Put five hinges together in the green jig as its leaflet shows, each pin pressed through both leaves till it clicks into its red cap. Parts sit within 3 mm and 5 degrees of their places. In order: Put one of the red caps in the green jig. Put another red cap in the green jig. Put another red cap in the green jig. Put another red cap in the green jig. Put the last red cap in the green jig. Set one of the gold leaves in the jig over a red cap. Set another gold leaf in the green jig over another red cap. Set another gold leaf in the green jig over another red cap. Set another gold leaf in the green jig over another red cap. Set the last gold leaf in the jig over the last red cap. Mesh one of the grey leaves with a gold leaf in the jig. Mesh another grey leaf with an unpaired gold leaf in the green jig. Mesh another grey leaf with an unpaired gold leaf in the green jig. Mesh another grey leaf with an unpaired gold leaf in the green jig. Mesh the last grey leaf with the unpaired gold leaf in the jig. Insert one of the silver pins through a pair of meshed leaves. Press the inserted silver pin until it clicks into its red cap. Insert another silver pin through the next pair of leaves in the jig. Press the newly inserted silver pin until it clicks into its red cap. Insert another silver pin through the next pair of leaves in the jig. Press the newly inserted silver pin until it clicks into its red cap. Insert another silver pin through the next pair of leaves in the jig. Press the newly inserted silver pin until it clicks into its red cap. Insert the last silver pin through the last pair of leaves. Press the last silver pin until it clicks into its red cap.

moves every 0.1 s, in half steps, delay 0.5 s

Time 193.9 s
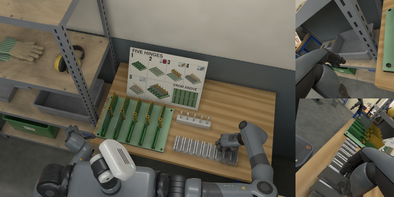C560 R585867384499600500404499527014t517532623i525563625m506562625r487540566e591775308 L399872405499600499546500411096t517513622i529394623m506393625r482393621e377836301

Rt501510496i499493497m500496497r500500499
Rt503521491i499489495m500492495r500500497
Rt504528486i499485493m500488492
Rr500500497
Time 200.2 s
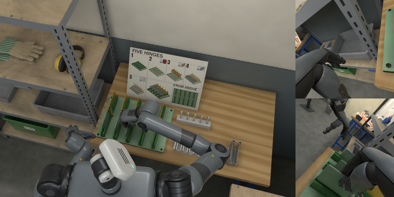C560 R465856415493600500403493524000t517540623i524554625m506554624r486543556e563812357 L399872405499600499546500411096t517513622i529394623m506393625r482393621e377836301

R504506517
R507502522
R507502520
R506502519
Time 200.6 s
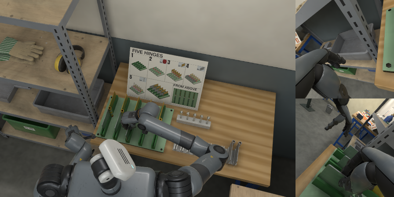C560 R465862415493600500403493524000t517540623i524554625m506554624r486543556e563814356 L399872405499600499546500411096t517513622i529394623m506393625r482393621e377836301

R504500517
R505500510i499483492m500489494
hold
hold
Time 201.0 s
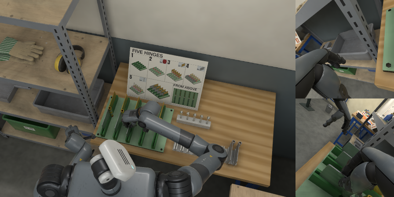C560 R466863418493600500403493524000t517540623i524554625m506554624r486543556e561814357 L399872405499600499546500411096t517513622i529394623m506393625r482393621e377836301

hold
R499502502t502514495i499491496m500494497
Rt500499500i500499500m500499500
Ri500501500m500501500
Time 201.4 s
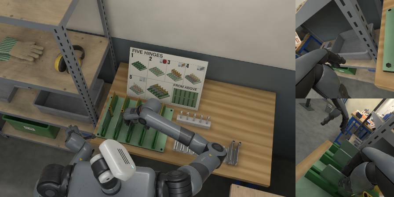C560 R467863421493600500403493524000t517540623i524554625m506554624r486543556e561814359 L399872405499600499546500411096t517513622i529394623m506393625r482393621e377836301

Rt500499500i500502500m500502500
Rt500499500i500502500m500503500
Rt500498500i500503500m500503500
Rt500493500i501508500m500506500r500499504
Ri501506499r500499505
Rt500496500r500499505
Ri500501500r500499505
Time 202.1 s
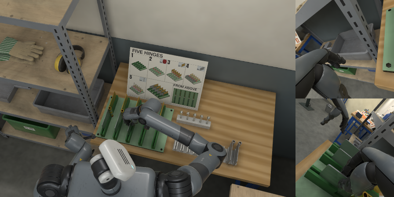C560 R467863421493600500403493524001t517538624i524555625m506555624r486543556e561814359 L399872405499600499546500411096t517513622i529394623m506393625r482393621e377836301

Rr500499505
Rr500499504
hold
Rr500500501
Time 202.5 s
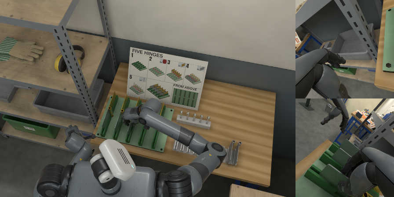C560 R467863422493600500403493524012t517533624i525562625m506561624r487542559e561814359 L399872405499600499546500411096t517513622i529394623m506393625r482393621e377836301

Rr500500501
R501494498
R501484498
R504472500
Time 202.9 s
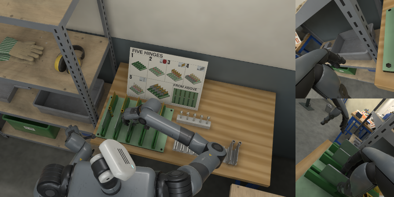C560 R467863422493600500403493524014t517532624i525563625m506562624r487541566e561814359 L399872405499600499546500411096t517513622i529394623m506393625r482393621e377836301

R510460497
R530460490
R561470480
R583482474498500499500
R597488470e561462446
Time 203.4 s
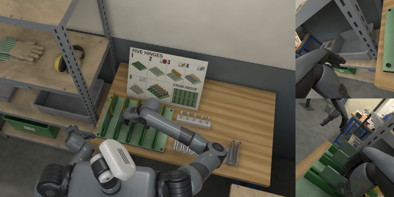C560 R467861421493600500403493524014t517532624i525563625m506562624r487540567e561813359 L399872405499600499546500411096t517513622i529394623m506393625r482393621e377836301

R602492468499500497500
R602496468
R600500467
R602500468498502499500
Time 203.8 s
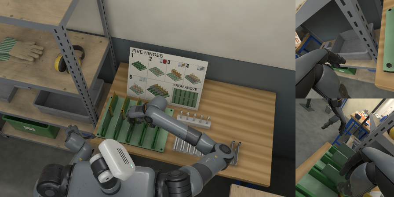C560 R476853419493600500403493524014t517532624i525563625m506562624r487540567e567809356 L398872405499600499546500411096t517513622i529394623m506393625r482393621e377836301

R604500469499502497500
R604502469
R602504468
R602504468
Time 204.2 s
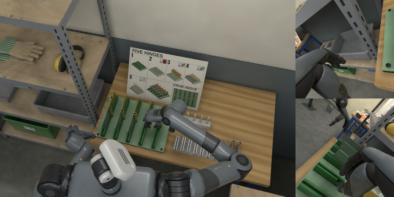C560 R499852412494600500403494524014t517532624i525563625m506562624r487540567e580801342 L399872405499600499546500411096t517513622i529394623m506393625r482393621e377836301

R602506468499500497500
R604508469e505440463
R604508469
R603506471499502497500
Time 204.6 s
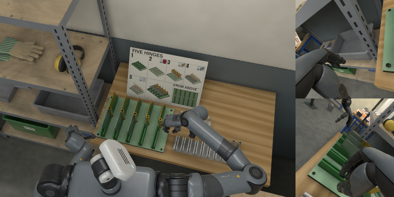C560 R521852404495600500403495525014t517532624i525563625m506562624r487540567e589789326 L399872405499600499546500411096t517513622i529394623m506393625r482393621e377836301

R601508470
R600510467
R600510467499500497500
R602510468
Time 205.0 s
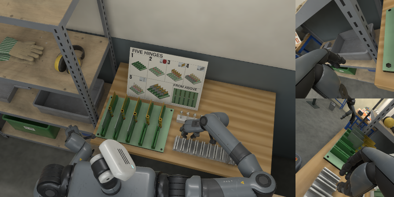C560 R544853397496600501403496525014t517532624i525563625m506562624r487540567e591776315 L399872405499600499546500411096t517513622i529394623m506393625r482393621e377836301

R599508471
R594508471
R573508476499500497500
R549506484
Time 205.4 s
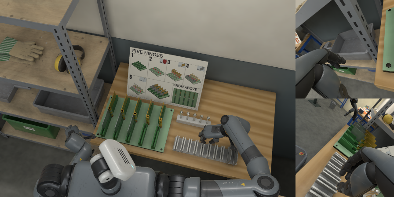C560 R567856390497600501404497526014t517532624i525563625m506562624r487540567e591767310 L399872405499600499546500411096t517513622i529394623m506393625r482393621e377836301

R526502493
R510500497
hold
hold
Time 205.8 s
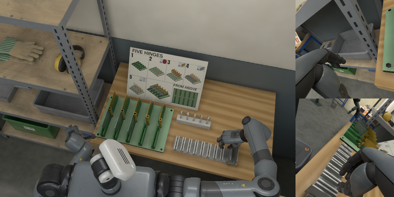C560 R588857384498600501404498527014t517532624i525563625m506562624r487540567e590766309 L399872405499600499546500411096t517513622i529394623m506393625r482393621e377836301

R502508501
R504520500498502499500e500510504
R504530500e502524505
R504532501e500528500
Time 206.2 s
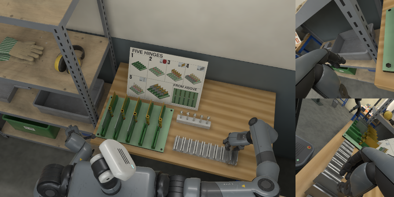C560 R593858382499600500404499527014t517532624i525563625m506562624r487540567e590767308 L399872405499600499546500411096t517513622i529394623m506393625r482393621e377836301

R501530498
R501524498
hold
R500502500
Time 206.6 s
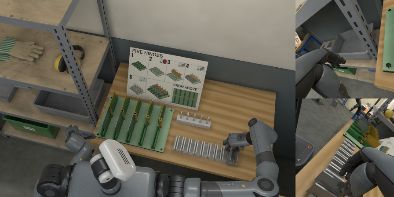C560 R593861382499600499404500527014t517532624i525563625m506562624r487540567e591769309 L399872405499600499546500411096t517513622i529394623m506393625r482393621e377836301

Rt500499500
Rt500502500i500496499m500498500
Rt500504500i499494499m500495500
Rt500504500i499494500
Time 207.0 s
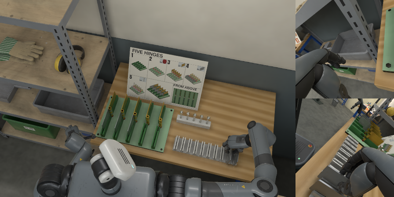C560 R594867382499600499404499527014t517532623i525563625m506562624r487540567e591775309 L399872405499600499546500411096t517513622i529394623m506393625r482393621e377836301

Rt500504500m500495500
Rt500504500i500496500m500495500
Rt500504500i499494500m500495500
Rt500504500i500499500m500501500
Rt500504499i500497499m500497499
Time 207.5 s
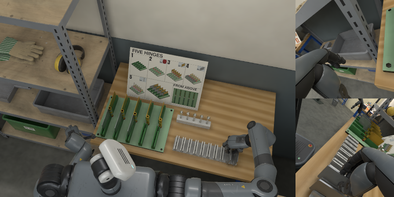C560 R594867382499600499404500527010t517534623i525560624m506560624r487540567e591775309 L399872405499600499546500411096t517513622i529394623m506393625r482393621e377836301

Rt502514494i499492496m500492496r500500498
Rt503523489i499486494m500486493r500500497
Rt504526487i499485493m500486492
R500498500r500500497
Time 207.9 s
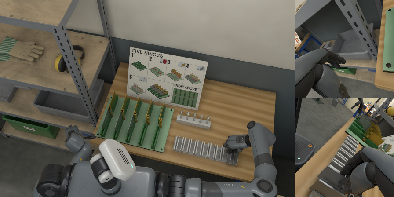C560 R594867382499600499404499527001t517538624i524555625m506555625r487540567e591775309 L399872405499600499546500411096t517513622i529394623m506393625r482393621e377836301

R500488500m500486493r500500497
R500476500t504525489
R493464502r500500497
R481458504
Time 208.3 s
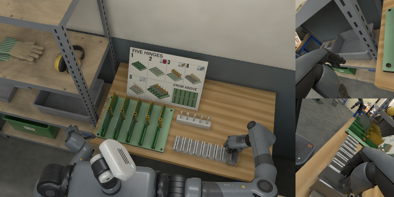C560 R594867382499600499404499527000t517540623i524554625m506555625r487541565e591775309 L399872405499600499546500411096t517513622i529394623m506393625r482393621e377836301

R456462509
R429472514501498503500t504525488i499485494m500487493r500501497
R409476519501498503500
R402478521
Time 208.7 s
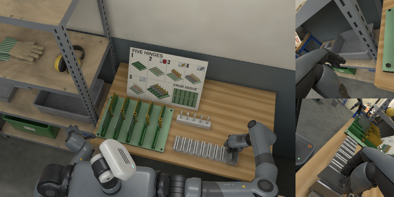C560 R594864382499600499404499527000t517540623i524554624m506554625r487541561e591773309 L399872405499600499546500411096t517513622i529394623m506393625r482393621e377836301

R400476520
R399474519501498503500r500501499
R399476519
R400478522501500503500
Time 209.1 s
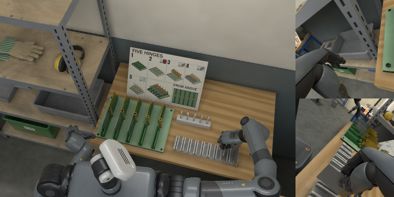C560 R582857385499600500404499527000t517541623i524555625m506554625r487541558e590765309 L399872405499600499546500411096t517513622i529394623m506393625r482393621e377836301

R400480522500500504500e505532515
R400482522
R398486521
R397490523501500503500
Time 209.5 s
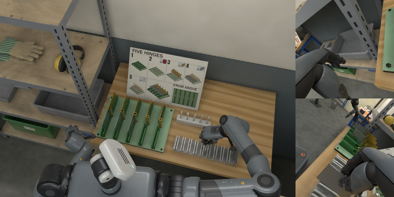C560 R560852389498600500403498526000t517541623i524555625m506554625r487542557e590761310 L399872405499600499546500411096t517513622i529394623m506393625r482393621e377836301

R397492523501498503500
R398494521
R398498521501500503500
R398498521503500503500
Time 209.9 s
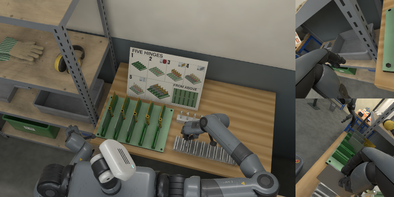C560 R537848394496600499403497525000t517541623i524555625m506554625r486542556e591768313 L399872405499600499546500411096t517513622i529394623m506393625r482393621e377836301

R398498521
R398500521501500503500e465554570
R405500520
R416498519
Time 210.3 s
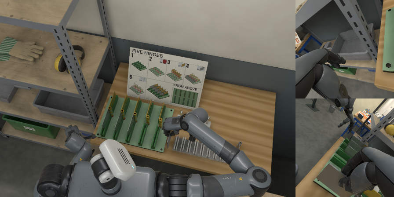C560 R515846399495600499403496524000t517541623i524555625m506554625r486542556e590783322 L399872405499600499546500411096t517513622i529394623m506393625r482393621e377836301

R439500513501500503500
R463500507
hold
R498498499
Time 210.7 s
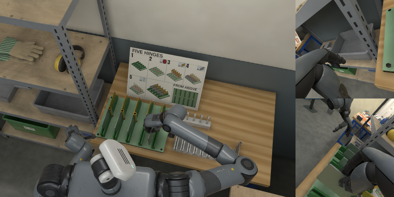C560 R495846403494600500403494524000t517541623i524555625m506554625r486542556e584797337 L399872405499600499546500411096t517513622i529394623m506393625r482393621e377836301

hold
hold
R504510506502498501500
R507520509502496501500
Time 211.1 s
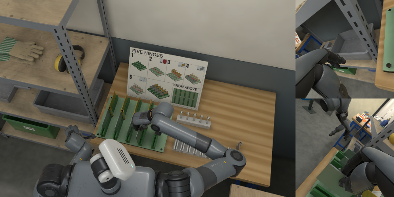C560 R480846406493600500403493523000t517541623i524555625m506554625r486542556e577804347 L399872405499600499546500411096t517513622i529394623m506393625r482393621e377836301

R510530512502494501500
R511536515503496503500
R508534512
R503526503502498501500t504524489i499484492
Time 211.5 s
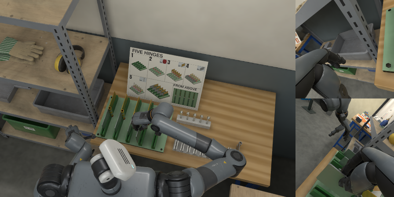C560 R480847407493600500403493523000t517541623i524555625m506554625r486542556e576804347 L399872405499600499546500411096t517513622i529394623m506393625r482393621e377836301

R500524500
R500526500
R501528503
R502526507
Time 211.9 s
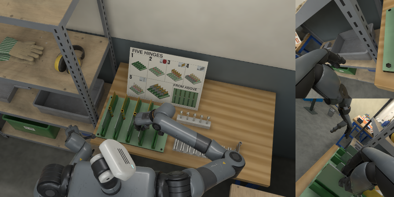C560 R482854410491600501403491520000t517541623i524555625m506554625r486542556e576806346 L399872405499600499546500411096t517513622i529394623m506393625r482393621e377836301

R504516512
R504506517
R506500519
R506500519
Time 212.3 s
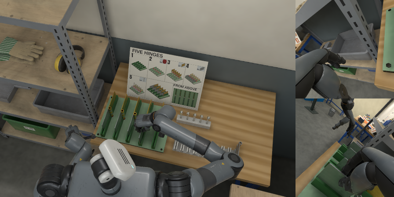C560 R482860410491600502402491519000t517541623i524555624m506554625r486542556e575808345 L399872405499600499546500411096t517513622i529394623m506393625r482393621e377836301

R506500519
R506500517
R503500510
R500500504
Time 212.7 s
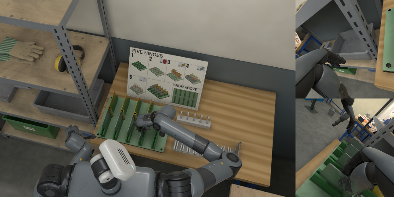C560 R483863413491600502402491519000t517541623i524555624m506554625r486542556e574809346 L399872405499600499546500411096t517513622i529394623m506393625r482393621e377836301

hold
hold
R500502500t502518492i499488495m500490494
Rt501506498i500496499m500496499
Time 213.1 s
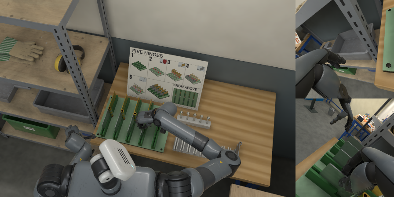C560 R484863417491600502402491519000t517541623i524555624m506554625r486542556e573809348 L399872405499600499546500411096t517513622i529394623m506393625r482393621e377836301

Rt500499500i500501500m500501500
Rt500499500i500501500
Rt500499500i500502500m500502500
Rt500498500i500502500m500502500
Rt500495500i501506500m500507500r500499502
Rt500493500r500499505
Rr500499505
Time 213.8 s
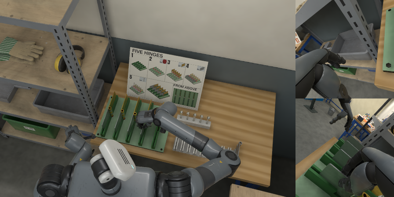C560 R484863417491600502402491519000t517539623i524555625m506554625r486542556e572809348 L399872405499600499546500411096t517513622i529394623m506393625r482393621e377836301

Ri500501500r500499505
Rr500499505
Rr500499505
hold
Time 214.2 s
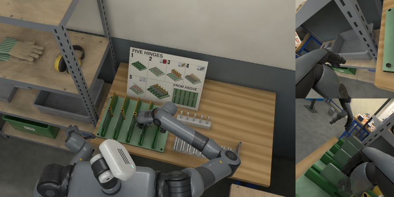C560 R484863417491600502402491519005t517537623i525558625m506557625r486542557e572809348 L399872405499600499546500411096t517513622i529394623m506393625r482393621e377836301

hold
R500488500
R502476501
R508466497
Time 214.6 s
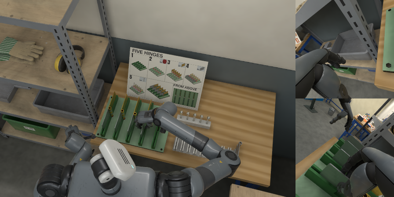C560 R484863417491600502402491519014t517531623i525562625m506562625r487541562e572809348 L399872405499600499546500411096t517513622i529394623m506393625r482393621e377836301

R520462493498500499500
R546470485498502499500
R575482477
R593490469499502497500
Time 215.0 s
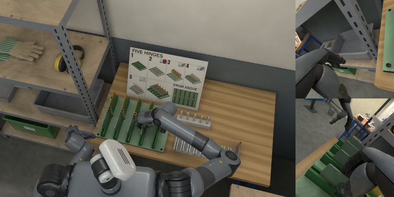C560 R484862417491600502402491519015t517531623i525562625m506562625r487540566e573809349 L399872405499600499546500411096t517513622i529394623m506393625r482393621e377836301

R603490466
R603492466499500497500
R602492468499502497500
R604494469e526432442
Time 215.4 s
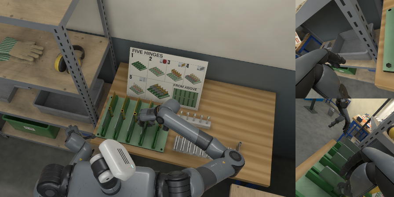C560 R489855415491600502402491520015t517531623i525562625m506562625r487540566e577804346 L399872405499600499546500411096t517513622i529394623m506393625r482393621e377836301

R604496467497502497500
R606498468
R604498467
R604500467498502499500
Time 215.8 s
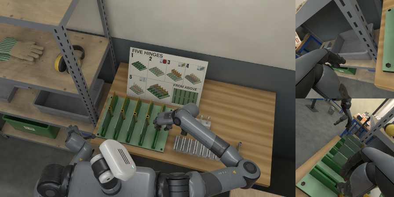C560 R511853408493600502403493521015t517531623i525562625m506562625r487540566e586794331 L399872405499600499546500411096t517513622i529394623m506393625r482393621e377836301

R604502467497502497500
R604504469
R604506469499502497500
R604508469499502497500
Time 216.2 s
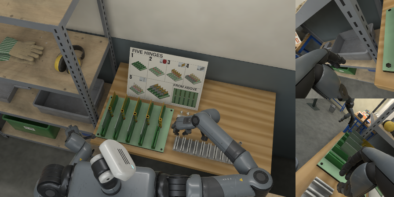C560 R531852402495600502403494523015t517531623i525562625m506562625r487540566e591779319 L399872405499600499546500411096t517513622i529394623m506393625r482393621e377836301

R604510469
R604512469499502497500
R602516468497502497500
R597516468497502497500
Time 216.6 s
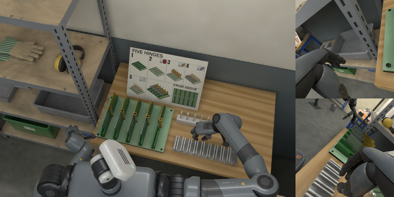C560 R557852394496600501403496524015t517531623i525562625m506562625r487540566e591768312 L399872405499600499546500411096t517513622i529394623m506393625r482393621e377836301

R585514472e502516501
R565512480499502497500e501512503
R538508489e502514501
R517504494
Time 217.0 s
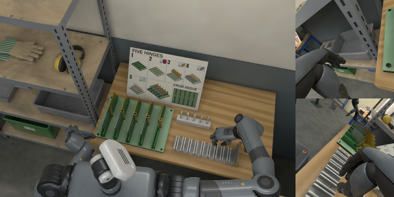C560 R580854387497600501403497526015t517531623i525562625m506562625r487540566e590764309 L399872405499600499546500411096t517513622i529394623m506393625r482393621e377836301

hold
hold
hold
R502508501
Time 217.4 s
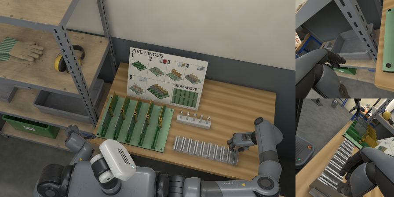C560 R599858381498600500404498527015t517531623i525562625m506562625r487540566e591767309 L399872405499600499546500411096t517513622i529394623m506393625r482393621e377836301

R504518500
R504528500
R503534499
R502530501
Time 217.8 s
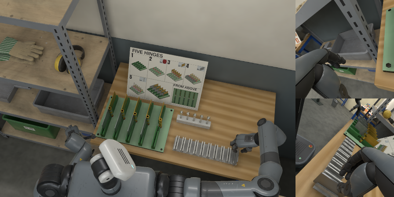C560 R601858380499600500404499527015t517531623i525562625m506562625r487540566e591769309 L399872405499600499546500411096t517513622i529394623m506393625r482393621e377836301

R500524500
hold
R500502500
hold
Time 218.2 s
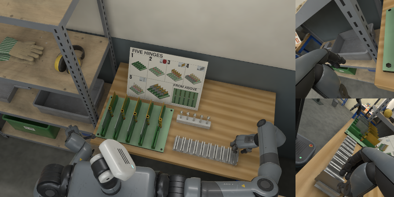C560 R602862380499600500404499527015t517531623i525562625m506562625r487540566e591772309 L399872405499600499546500411096t517513622i529394623m506393625r482393621e377836301

Rt500501501i500497500m500496500
Rt500503501i499495500m500494500
Rt500504501i499494500
Rt500506500i499494500m500494500
